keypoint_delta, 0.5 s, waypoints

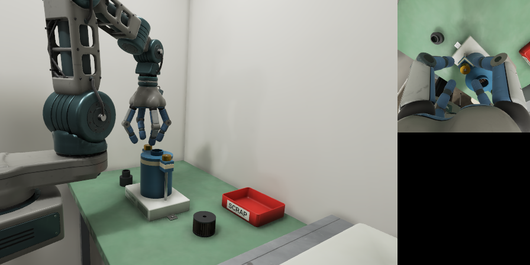R -155 180 821, 0 100 0, 52 0 -86, 60, tips 0 -40 157, 39 0 158, 0 39 158, -39 0 158. Base. Camera 375, 1 19 98, 100 -5 0

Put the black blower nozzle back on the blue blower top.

R431514563499502502503500494t500500501i501500500m500501500r499500501 B500500500
